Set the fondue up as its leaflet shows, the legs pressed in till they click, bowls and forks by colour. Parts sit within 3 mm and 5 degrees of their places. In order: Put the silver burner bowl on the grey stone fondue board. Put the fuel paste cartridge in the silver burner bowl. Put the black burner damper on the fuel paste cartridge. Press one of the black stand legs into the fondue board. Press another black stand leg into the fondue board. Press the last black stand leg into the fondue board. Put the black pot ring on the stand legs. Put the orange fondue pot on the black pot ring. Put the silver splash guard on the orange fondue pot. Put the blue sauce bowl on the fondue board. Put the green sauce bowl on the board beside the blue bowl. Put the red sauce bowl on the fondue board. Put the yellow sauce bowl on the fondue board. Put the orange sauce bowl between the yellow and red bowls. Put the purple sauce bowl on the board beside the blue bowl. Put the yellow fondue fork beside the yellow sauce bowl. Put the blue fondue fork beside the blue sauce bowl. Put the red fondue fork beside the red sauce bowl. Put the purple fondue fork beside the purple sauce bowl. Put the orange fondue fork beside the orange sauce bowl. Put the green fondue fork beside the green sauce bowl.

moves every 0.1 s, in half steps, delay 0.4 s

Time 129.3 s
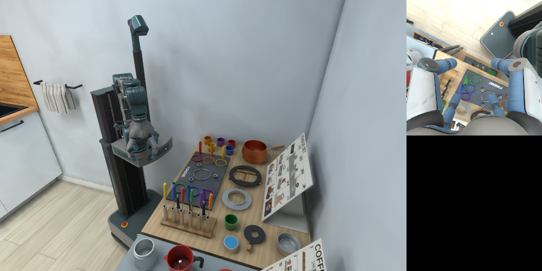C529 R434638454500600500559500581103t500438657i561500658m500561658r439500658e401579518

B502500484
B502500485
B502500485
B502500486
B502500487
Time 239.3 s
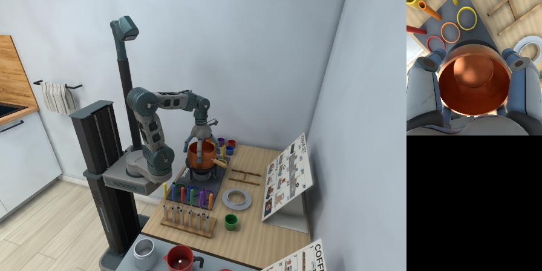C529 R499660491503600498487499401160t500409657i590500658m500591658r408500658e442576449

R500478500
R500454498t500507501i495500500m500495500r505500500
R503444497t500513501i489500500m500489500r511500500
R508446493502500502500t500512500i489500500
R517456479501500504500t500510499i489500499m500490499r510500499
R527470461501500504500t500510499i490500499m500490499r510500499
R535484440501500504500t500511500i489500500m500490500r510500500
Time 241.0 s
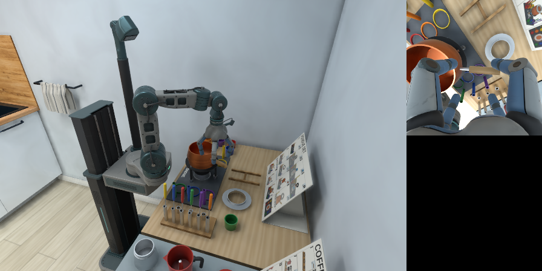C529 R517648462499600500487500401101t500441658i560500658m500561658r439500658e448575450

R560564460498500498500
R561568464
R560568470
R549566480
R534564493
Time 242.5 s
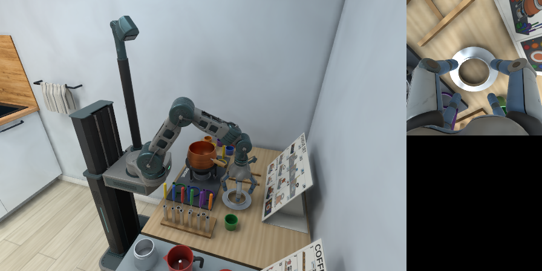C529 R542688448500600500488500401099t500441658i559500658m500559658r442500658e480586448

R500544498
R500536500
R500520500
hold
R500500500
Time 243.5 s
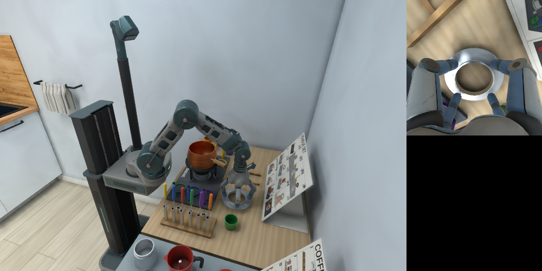C529 R542697448500600500488500401097t500442658i558500658m500558658r442500658e484589448

Rt500505500i495500500m500495500r505500500
Rt500499500i495500500m500495500r505500500
Rt500501500i498500500m500498500r502500500
Rt500506499i492500498m500491498r509500498
Rr508500498
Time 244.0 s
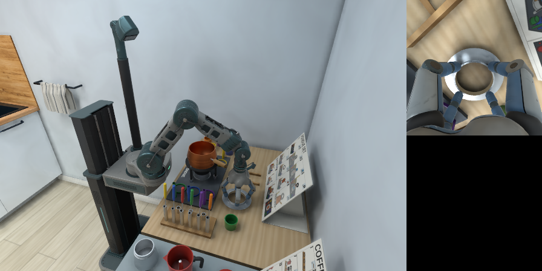C529 R542697448500600500488500401082t500450658i551500658m500551658r449500658e484589448

Rt500507499i491500498m500491498r509500498
Rt500507499i491500499m500491499r509500499
Rt500506499i491500499m500491499r509500499
Rt500507499i490500498m500490498r511500498
Ri488500498m500489498r512500498
R500500500t500508498i487500497m500487497r513500497
R502480498t500509498i486500497m500486497r514500497
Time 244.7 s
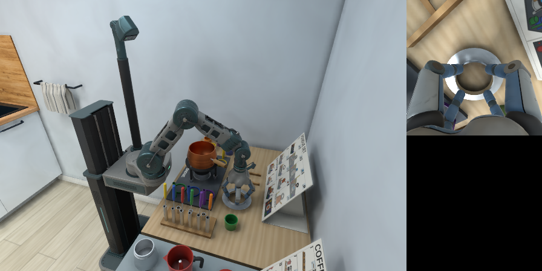C529 R542696448500600500488500401069t500456657i544500657m500544657r456500657e484589448

R505456497t500510498i484500496m500485496r516500496
R510432494t500511497i483500495m500483495r517500495
R516416491
R519404490500498500500
R519398490
R516396491500498502500
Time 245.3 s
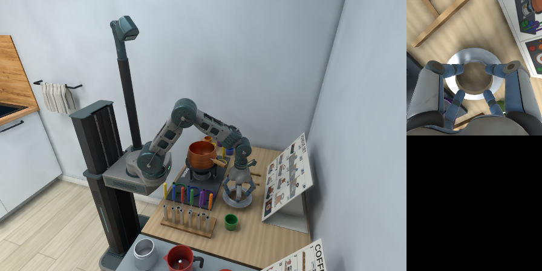C529 R543688447500600500488500401069t500456657i544500657m500544657r456500657e481587448

R512400492500498502500
R505408497
R498418502500498500500
R488430508
R479442512e479492502
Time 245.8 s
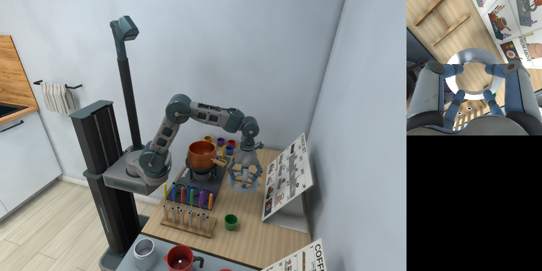C529 R548661444500600500490500400069t500456657i544500657m500544657r456500657e477583449

R470458516e471492502
R461472520500498502500e465488503
R453488527
R446498531500498500500
R434504541
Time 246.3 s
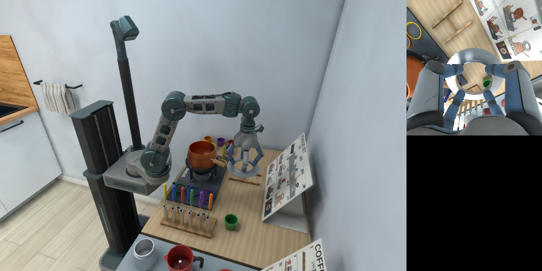C529 R544643447501600500491500400069t500456657i544500657m500544657r456500657e471580450

R425504553
R423502563500498502500
R426500570
R426496576502498502500
R428492579502498500500
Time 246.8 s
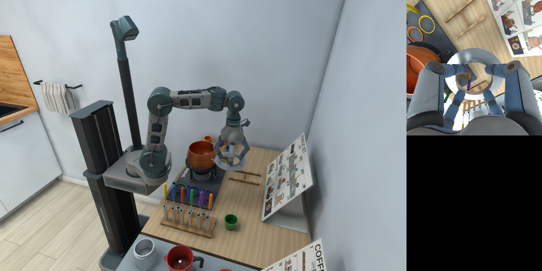C529 R528643457501600500492500400069t500456657i544500657m500544657r456500657e455576451

R432488577502496500500
R438488577
R450494569
R463504557500500502500
R477516540
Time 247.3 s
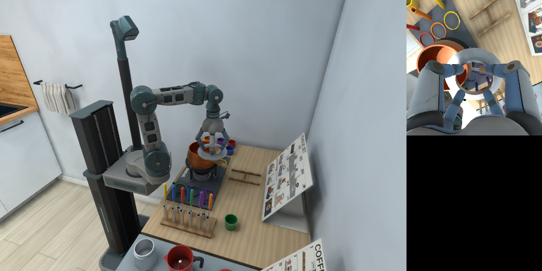C529 R508642477501600500495500400069t500456657i544500657m500544657r456500657e440576450

R489522524
R494514511
hold
hold
hold
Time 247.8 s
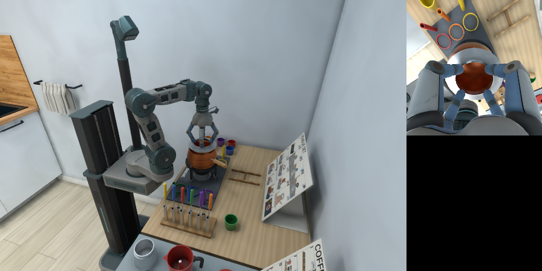C529 R499644490501600499495499400069t500456657i544500657m500544657r456500657e439577449

R500502500
R500506500
R500508500
R500508500
R500508500
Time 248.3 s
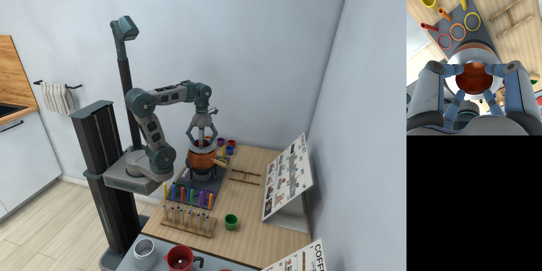C529 R499645490500600500495500400069t500456657i544500657m500544657r456500657e439577449

R500508500
R500508500
R500508500
R500506500
hold
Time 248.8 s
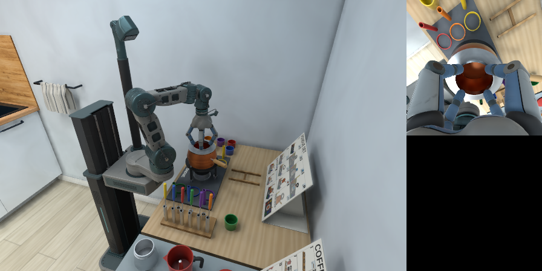C529 R499647490500600500495500400069t500456657i544500657m500544657r456500657e440577449

R500500500
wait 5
Rt500510498i484500496m500485496r516500496
Rt500503499i493500498m500494498r507500498
R500498500t500494500i504500500m500505500r495500500
Rt500491501i509500501m500510501r490500501
Rt500490501i511500501m500511501r489500501
Rt500495500i507500500m500507500r493500500
Ri503500500
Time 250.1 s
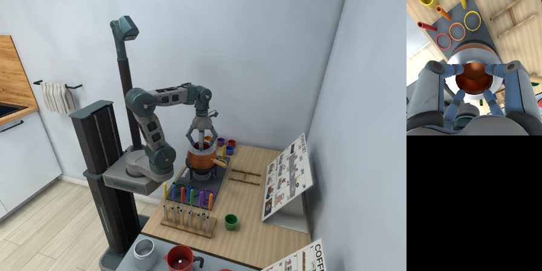C529 R499648490500600500495500400070t500455657i544500657m500544657r456500657e440577449

hold
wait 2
R502484502t500505500i495500500m500495500r505500500
R507470508500498500500
R518468520500494500500i495500500
R532478533500490500500t500504500i495500500m500495500r505500500
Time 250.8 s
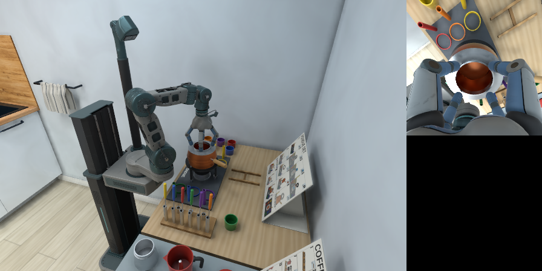C529 R499648490500600500495500400088t500446657i554500657m500554657r446500657e440577449

R544496550500486500500t500504500i495500500m500495500r505500500
R552512562500484500500t500504500r505500500
R558522572500482500500t500502500i496500500m500496500
R559528576500480500500t500506499i490500498m500490498r510500498
R559532578500480500500t500502500i496500499m500496499r504500499
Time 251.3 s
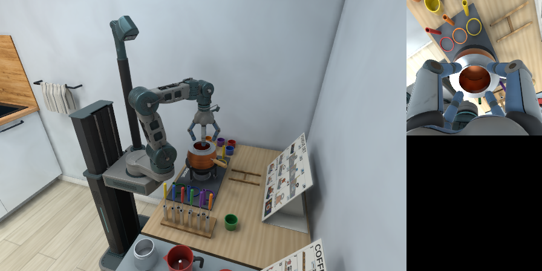C529 R504642496500600500501500400077t500452657i548500657m500548657r452500657e446576455

R559536578500480498500t500500501i501500500m500501500r499500500
R557538578500480498500t500498501m500504501
R555540577503480497500
R553542577503478495500
R551544575502478492500
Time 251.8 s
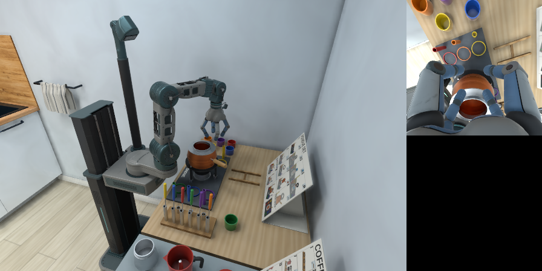C529 R519649515499600499518500402063t500458657i540500656m500540656r460500656e465576473

R548546574499480487500
R544550571497482485500
R536556559497482485500
R531562548497484487500
R523568536496484489500
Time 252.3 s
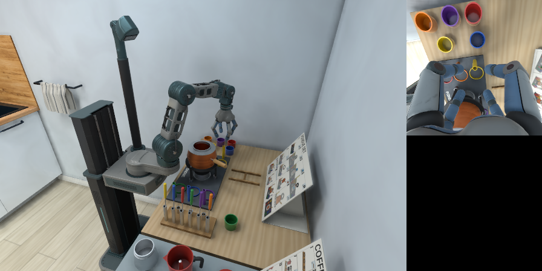C529 R534660536502600500537499407068t500456658i543500657m500543657r456500657e480582492

R515570524497484493500
R507562514499488496500
R503550505499492496500
R500528502
R500508500
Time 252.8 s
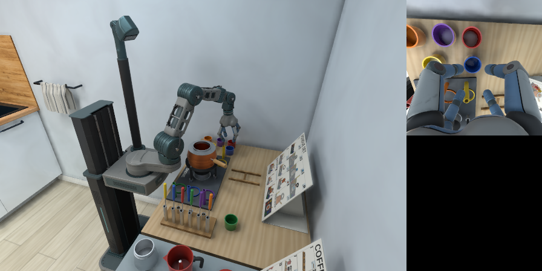C529 R542677550512599497551491414068t500456658i543500657m500543657r456500657e486589505

hold
hold
R500522498e506512499
R500542498e510520500
R500548498e511518506
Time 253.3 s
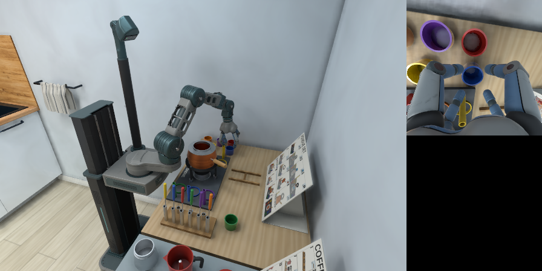C529 R543685551514599497555490417068t500456658i543500657m500543657r456500657e487591507

R498540500
R498524500
hold
hold
Rt500505500i496500500m500496500r504500500
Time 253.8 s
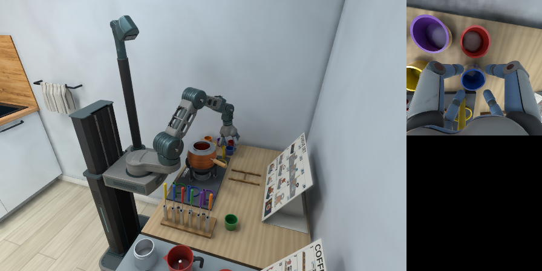C529 R543694551514599497555490417068t500456658i543500657m500543657r456500657e490595509

hold
Rt500505499i496500500m500496500
Rt500505499i496500500m500496500r504500500
Rt500505500i496500500m500496500r504500500
Ri496500500m500496500
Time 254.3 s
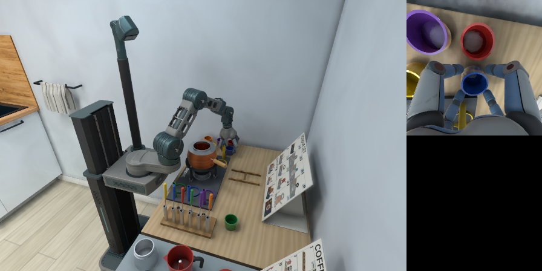C529 R543695551514599497555490417064t500459658i542500657m500542657r458500657e490595509

Rt500498500i501500500m500501500r504500500
Ri501500500r504500500
Rt500504499i496500499m500496499r502500499
Rt500509498i489500497m500489497r508500497
Rt500512497i483500495m500484495r513500495
Rt500511497i483500495m500484495r515500495
Rm500484495
Rr513500496
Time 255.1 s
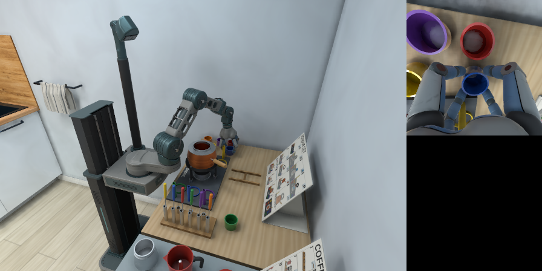C529 R543695551514599497555490417055t500464657i538500657m500538657r464500657e490595509

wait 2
R497476497500496500500
R489450494500492500500
R481428486500486502500
R474418478499480504500
R469408471500476502500
R467404464499474504500
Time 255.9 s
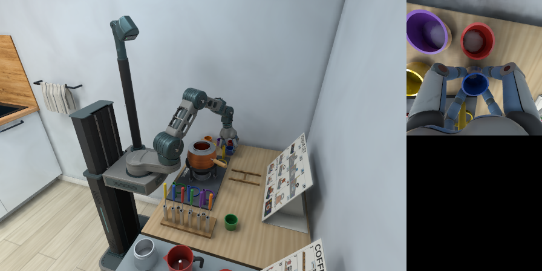C529 R543692550514599497557490418053t500465657i537500657m500537657r465500657e488592506

R470408459500474510500
R475418456501476516500
R478428452500478518500
R480436449497480516500
R481444445496482509500
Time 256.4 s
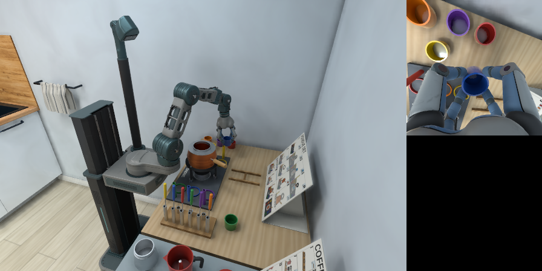C529 R535669543512599500572491431053t500465657i537500657m500537657r465500657e478582493

R484450441497482505500
R484456433499480504500
R486462423500480502500
R486468411500478500500
R482472402500474500500
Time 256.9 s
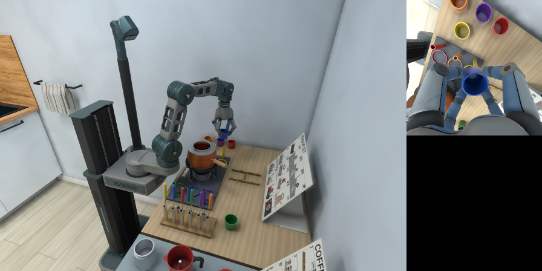C529 R529651530501600500584499446053t500465657i537500657m500537657r465500657e473579482

R477476399500474502500
R472480402498476502500
R465486406498476502500
R456490409500476500500
R450494411500476500500
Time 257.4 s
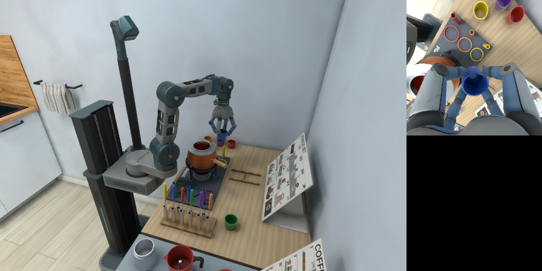C529 R525642506501600501594500466053t500465657i537500657m500537657r465500657e462576466

R444496416500476502500
R439502423498476502500
R437506431498478502500e432504457
R443512443500482502500
R449518450500484502500
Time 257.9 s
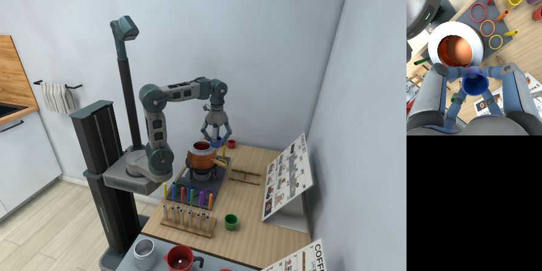C529 R513639481501600501599499488053t500465657i537500657m500537657r465500657e445575452

R457528460500484502500
R462536465500484500500
R466548470500484500500i484501494m499484495r512501496
R469558473500482500500i484501494m499484495r512501496
R476568478504482499500i484501494m499484495r512501496
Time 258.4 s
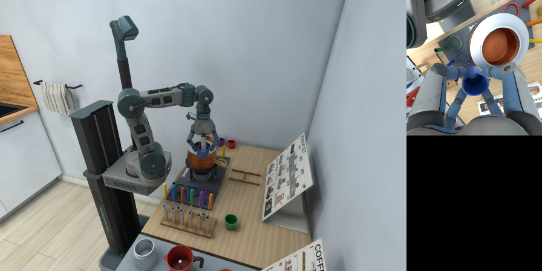C529 R498643465500600500600500507053t500465657i537500657m500537657r465500657e428577444

R481576482509480496500t500511496i484501495m499484495r513501496
R485584486514480493500i484501495m499484495r512501496e490492498
R488590491516478491500i484501495m498484495r512501496e505488495
R493592494514478493500i484501495m498484495r513501496e530488494
R498588500507478495500i484501495m498484495r513501496e548492494
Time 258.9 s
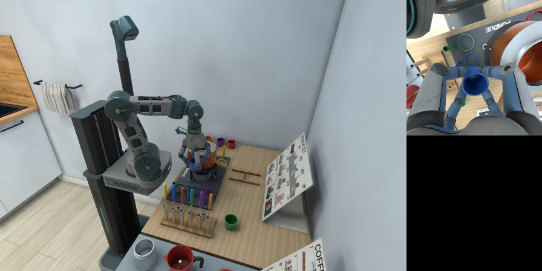C529 R490658458501600502597498524052t500465657i537500657m500537657r465500657e420578442

R500574502502484498500i484501495m498484495r512501496e550498496
R500554502500490498500i484501495m498484495r512501496e539504500
R502528500i484501495m498484495r512501496
Ri484501495m498484495r512501496
R500500500500500500500i484502495m498484495r512502496
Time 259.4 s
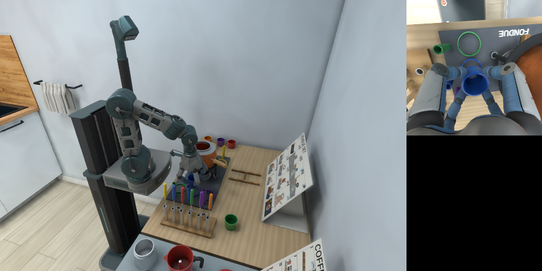C529 R488682457504599513590491542052t500465657i537500657m500537657r465500657e429575441

Ri484502495m498484495r512502497
Ri484502495m498484495r512502497
R500504500i484502495m498484495r512502496
R500508500i484502495m498484495r513502496
R500510500i484502495m498484495r513502496
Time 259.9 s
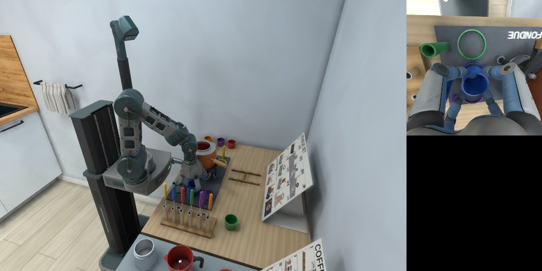C529 R488688457504599513589490545052t500465657i537500657m500537657r465500657e432576441

R500510500i484502495m498484495r513502496
R500510500i484502495m498484495r513502496
R500510500i484502495m498484495r513502496
R498510500i484502495m498484495r513502496e500506498
R498508500i484502495m498484495r513502496e498506498
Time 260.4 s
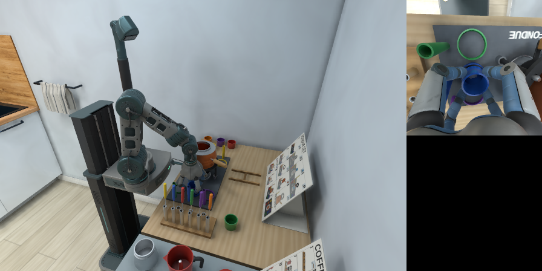C529 R488690457504599513589490545052t500465657i537500657m500537657r465500657e434576441

R498504500i484502495m498484495r513502496e500502500
R500500500t500510497i484502495m498484495r513502496
R502498500i484502495m498484495r513502496
Ri484502495m498484495r513502496
Ri484502495m498484495r513502496
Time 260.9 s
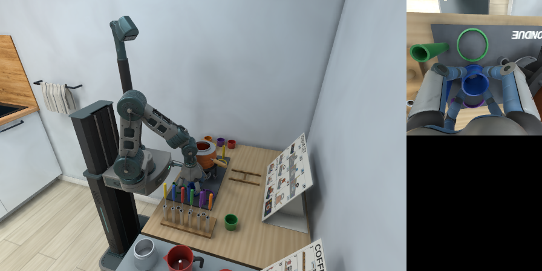C529 R488692457504599513589490545052t500465657i537500657m500537657r465500657e435577441

R500500500i484502495m498484495r513502496
Ri484502495m498484495r513502496
Rt500506498i491501497m499491497r507501497
Rt500501500i499500500m500499500r501500500
Rt500498500i502500500m500502500r498500500
Rt500496500i504500500m500504500r496500500
Rt500494500i505500500m500505500r494500500
Rt500494500m500505500r494500500
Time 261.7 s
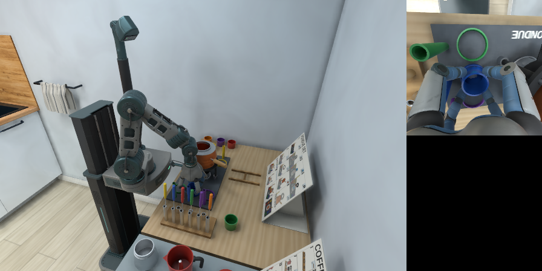C529 R488692457504599513589490545054t500465657i538500657m500537657r465500657e434577441

Rt500497500i502500500m500502500r496500500
Rt500499500
hold
hold
R500476500
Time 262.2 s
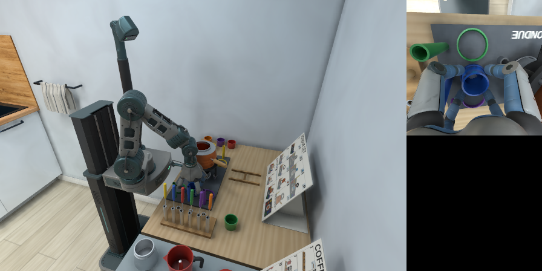C529 R488692457504599513589490545066t500458657i543500658m500543657r458500657e434577441

R500452500t500498500i501500500m500501500r499500500
R501432496500502498500
R506426493
R516428485500502500500r499500500
R526438475498504500500
R536458467498504500500
R544478458
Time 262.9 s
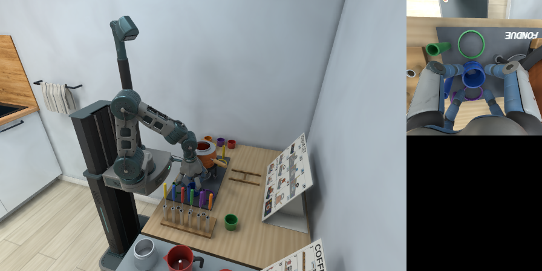C529 R488681456506599513589489544069t500456657i543500658m500544657r457500657e425576440

R558496449500504500500
R568506439498506500500
R572514434498506498500e568518480
R574520430
R571526427498504498500
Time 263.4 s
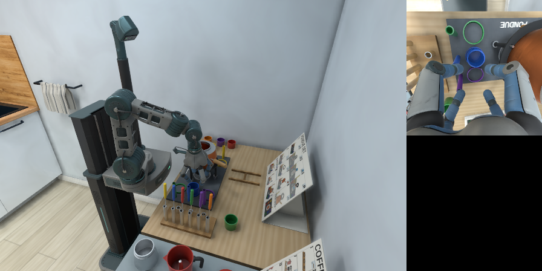C529 R497669448506599512590489542069t500456657i544500658m500544657r456500657e429576439

R574530430497506497500
R572532432497506495500
R568532433497506495500
R555534436
R540534445498504498500
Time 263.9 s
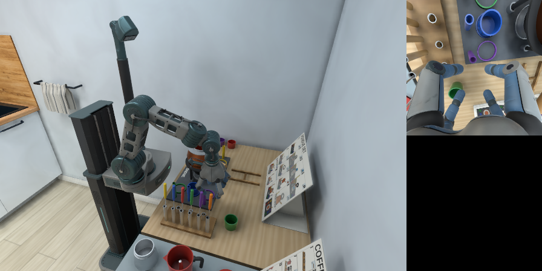C529 R517674429507599512592489538069t500456657i544500658m500544657r456500657e449582433

R519530457
R504526470
R497516485498502498500
hold
hold
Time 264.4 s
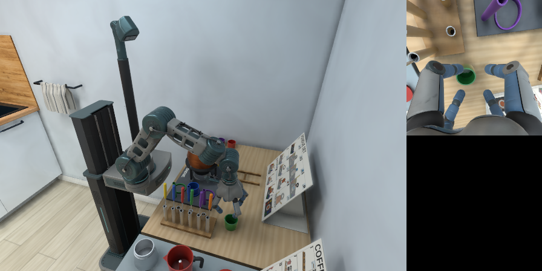C529 R531683412509599510593488534069t500456657i544500658m500544657r456500657e463589425

hold
R500522500
R500542500
R502548500
R502540500
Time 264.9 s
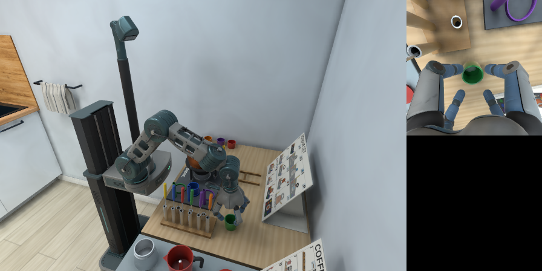C529 R531685410510599510593487533069t500456657i544500658m500544657r456500657e463590425

R500522502
R498506500
R498500500
Rt500505500i495500500m500495500r505500500
hold
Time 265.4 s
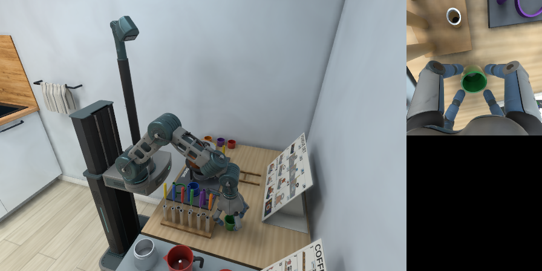C529 R531695410510599510593487533069t500456657i544500658m500544657r456500657e467593423

Rt500505500i495500500m500495500
Rt500505500i495500500m500495500r504500500
Rt500505500i495500500m500495500r504500500
Rt500505500i495500500m500495500r504500500
Rt500499500i498500500m500500501r504500500
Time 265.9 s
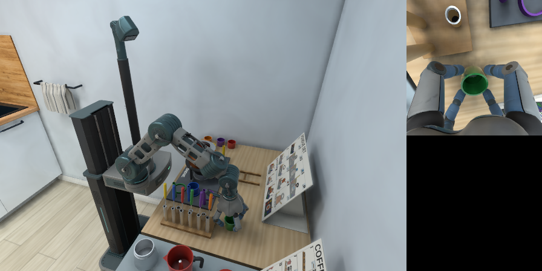C529 R531695410510599510593487533061t500460657i540500658m500540657r460500657e466593423

Rt500502499i497500499m500497499r502500499
Rt500506498i491500497m500490497r508500498
Rt500511496i485500494m500484494r513500495
Rt500511497i484500494m500484494r515500495
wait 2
R502476502
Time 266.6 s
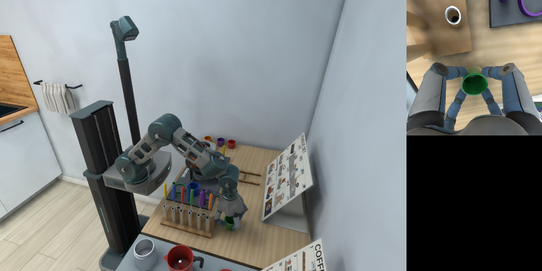C529 R531695410510599510593487533052t500465657i535500657m500535657r464500657e466593423

R501452504
R496432509e471480510
R492424517
R483426523500500500500
R475436531
